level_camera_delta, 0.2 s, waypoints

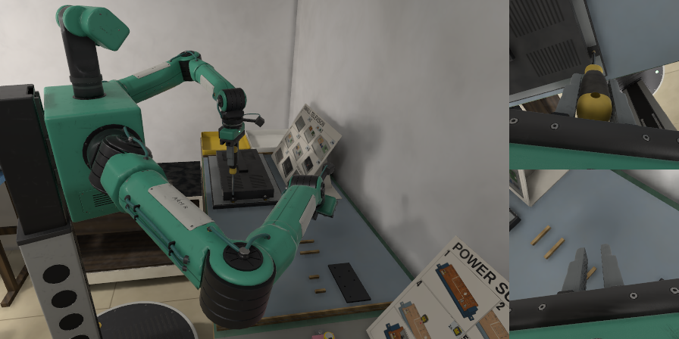R 210 546 829, 36 70 62, 86 0 -51, 18. L -61 484 1042, 1 100 0, -31 0 -95, 32. Base. Camera 684, 1 45 89, 100 -3 0

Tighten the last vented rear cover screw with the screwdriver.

R500500500 L498503500500563500468 B500500500
